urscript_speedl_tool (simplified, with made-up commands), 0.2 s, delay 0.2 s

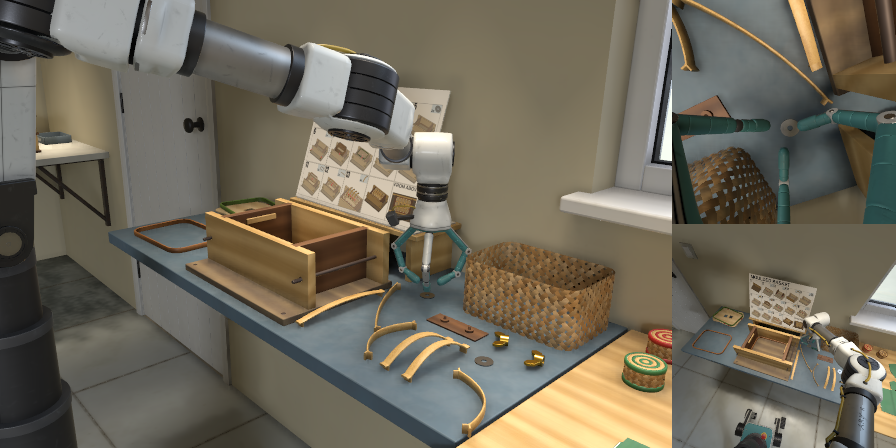R 185 477 1100, 0 100 1, 23 -1 97, 40, tips 0 -27 168, 23 13 167, -23 13 167. Base. Camera 483, 0 28 96, 100 0 0

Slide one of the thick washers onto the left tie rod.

speedl(in_tool([0.005, -0.001, 0.028, 0.00, 0.00, 0.00]), a=5)
rq_move(197)
set_thumb([0.000, 0.000, 0.000])
set_index([0.000, 0.000, 0.000])
set_middle([0.000, 0.000, 0.000])
set_base([0.000, 0.000, 0.00])
